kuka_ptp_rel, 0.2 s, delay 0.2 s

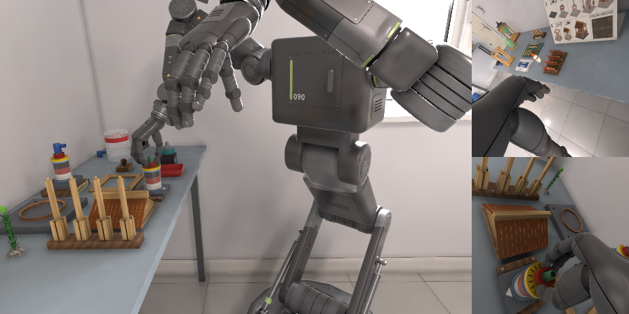R joints -14 126 -30 131 12 -25 118, 341 -419 117, 1 1 -100, 98 -17 0, 24, tips 16 25 124, 24 64 126, 6 63 125, -10 42 56, -22 42 51. L joints 86 21 -52 91 49 -106 51, 550 91 352, 0 0 -100, -100 0 0, 96, tips 15 12 123, 21 -106 124, 4 -106 125, -13 -107 122, -28 -104 102. Torso joints 310. Base. Camera 837 397 419, -71 -64 -31, -66 75 -3

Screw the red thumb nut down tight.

R: PTP_REL {A1 -8.91, A2 0.62, A3 13.83, A4 -1.78, A5 18.49, A6 -15.20, A7 10.65}
R: GRIP(8.8)
R: SET_thumb({thumb_x -1.3, thumb_y -0.3, thumb_z -0.1})
R: SET_middle({middle_x 0.1, middle_y -0.6, middle_z -0.9})
L: PTP_REL {A1 0.13, A2 -0.06, A3 0.02, A4 -0.03, A5 0.03, A6 -0.10, A7 0.01}
